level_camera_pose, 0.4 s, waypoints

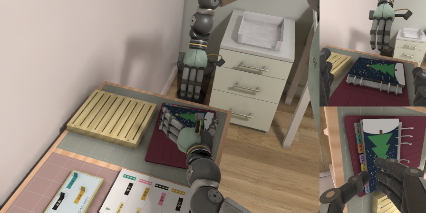R 140 678 903, -10 84 -53, -16 -53 -83, 8, tips 0 -14 145, 23 12 147, 0 12 146, -23 12 147. L 121 637 722, -5 15 99, 100 8 4, 126, tips 0 76 145, 23 -74 147, 0 -74 147, -23 -74 147. Base. Camera 747, 4 63 77, 100 -6 0
R535669476490584447484447417008t500500500i500500500m500500500r500500500 L530659431495515599600508504126t500500500i500500500m500500500r500500500 B500500500

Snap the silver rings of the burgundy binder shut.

R535669475490585448484447417010t500498500i500502500m500502500r500502500 L530659430495517598600508503126
